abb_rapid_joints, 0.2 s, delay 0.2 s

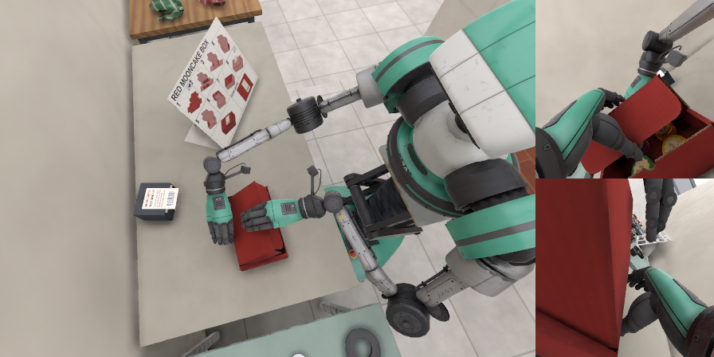R joints 65 11 -42 44 92 -70 -88, 636 -15 836, 17 30 -94, -7 96 29, 84, tips 15 -3 124, 21 97 125, 4 97 125, -12 98 122, -28 97 106. L joints 40 26 -60 122 -20 -77 62, 515 1 917, 56 -5 -83, -82 8 -56, 96, tips 14 10 124, 21 -106 124, 4 -106 125, -13 -107 121, -28 -104 102. Torso joints 231. Base. Camera 518 201 1639, -7 -40 -91, -97 23 -3
T_ROB_R: MoveAbsJ [65.5,11.5,-42.5,44.4,92.2,-69.6,-87.6], vmax, fine, tool0;
T_ROB_R: g_MoveTo 84.4;
T_ROB_R: Set_thumb [14.9,-2.9,124.4];
T_ROB_R: Set_index [20.9,96.5,125.5];
T_ROB_R: Set_middle [4.0,96.5,125.2];
T_ROB_R: Set_ring [-12.2,97.5,121.6];
T_ROB_R: Set_little [-27.7,96.7,106.3];
T_ROB_L: MoveAbsJ [39.7,26.3,-59.9,121.9,-20.2,-76.6,62.0], vmax, fine, tool0;
T_ROB_L: g_MoveTo 96.0;
T_ROB_L: Set_thumb [14.5,10.1,123.6];
T_ROB_L: Set_index [21.4,-105.7,124.2];
T_ROB_L: Set_middle [3.6,-106.2,125.2];
T_ROB_L: Set_ring [-12.5,-106.9,121.3];
T_ROB_L: Set_little [-28.5,-104.5,102.2];
Set_torso [230.6];
Set_base [0.0,0.0,0.0];

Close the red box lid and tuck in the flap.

T_ROB_R: MoveAbsJ [65.3,11.5,-42.5,44.4,92.2,-69.8,-88.0], vmax, fine, tool0;
T_ROB_R: g_MoveTo 84.7;
T_ROB_R: Set_thumb [15.5,-3.0,124.4];
T_ROB_R: Set_index [22.4,97.0,125.5];
T_ROB_R: Set_middle [4.0,96.7,125.2];
T_ROB_R: Set_ring [-12.1,97.2,121.5];
T_ROB_R: Set_little [-27.8,97.1,106.5];
T_ROB_L: MoveAbsJ [42.2,22.8,-56.7,128.4,-7.8,-91.6,55.2], vmax, fine, tool0;
T_ROB_L: Set_thumb [14.6,9.0,123.7];
T_ROB_L: Set_index [21.4,-105.7,124.3];
T_ROB_L: Set_little [-28.6,-104.6,102.3];
